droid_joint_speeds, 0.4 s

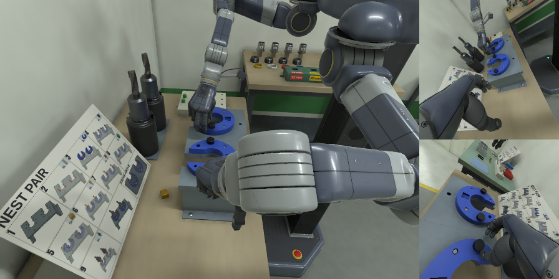R joints 17 94 -112 99 77 -32 21, 408 77 170, 0 0 -100, 34 94 0, 34, tips 15 22 124, 23 71 125, 6 71 125, -10 40 66, -22 39 59. L joints 91 77 -64 76 109 -108 -79, 345 478 291, 0 0 -100, -34 94 0, 73, tips 14 -3 124, 24 -90 125, 6 -91 125, -10 -40 66, -21 -39 60. Torso joints 622. Base. Camera 379 738 656, 1 -77 -64, -100 -5 3

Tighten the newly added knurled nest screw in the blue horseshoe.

[0.22, 0.01, -0.04, 0.39, -0.39, -0.02, 0.36, 0.65, 0.005, 0.002, 0.001, 0.000, 0.000, 0.000, 0.000, 0.000, 0.000, 0.000, 0.000, 0.000, 0.000, 0.000, 0.000, 0.00, -0.01, 0.00, 0.01, 0.00, 0.01, 0.00, 0.24, 0.000, 0.000, 0.000, 0.000, 0.000, 0.000, 0.000, 0.000, 0.000, 0.000, 0.000, 0.000, 0.000, 0.000, 0.000, 0.003, 0.000, 0.000, 0.000]
